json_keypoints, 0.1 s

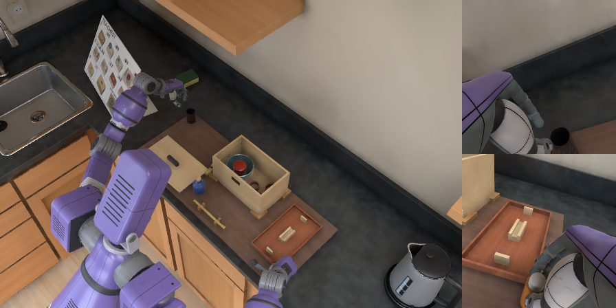R 455 -324 66, 3 34 -94, 100 -8 0, 21, tips 15 28 124, 24 65 125, 6 64 126, -10 40 63. L 685 432 146, 17 -18 -97, -97 -18 -14, 9, tips 15 -29 124, 15 -63 125, 6 -44 75, -10 -40 66. Base. Camera -142 -720 1596, 43 44 -79, 72 -69 1
{"right": {"points": [451.5, -365.1, 179.0, 434.1, -322.2, 66.4, 475.3, -325.6, 66.3], "thumb": [15.5, 28.1, 124.4], "index": [23.8, 64.6, 125.1], "middle": [6.4, 64.1, 125.8], "ring": [-10.0, 40.4, 63.3]}, "left": {"points": [664.4, 453.0, 262.4, 670.5, 429.1, 144.0, 698.7, 434.2, 148.0], "thumb": [15.2, -29.5, 124.1], "index": [15.2, -63.2, 124.9], "middle": [6.4, -43.6, 74.7], "ring": [-9.9, -40.2, 66.4]}, "base": [0.0, 0.0, 0.000]}

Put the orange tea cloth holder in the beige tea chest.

{"right": {"points": [451.4, -365.1, 209.0, 441.6, -322.8, 96.3, 467.8, -325.0, 96.3], "thumb": [16.2, 45.1, 119.8], "index": [22.8, 55.6, 123.1], "middle": [5.4, 54.1, 121.8], "ring": [-10.0, 40.4, 60.3]}, "left": {"points": [664.3, 452.8, 262.3, 670.4, 428.9, 144.0, 698.7, 434.1, 148.0], "index": [14.8, -63.6, 124.9], "middle": [6.0, -43.5, 74.9], "ring": [-9.2, -40.2, 66.0]}}
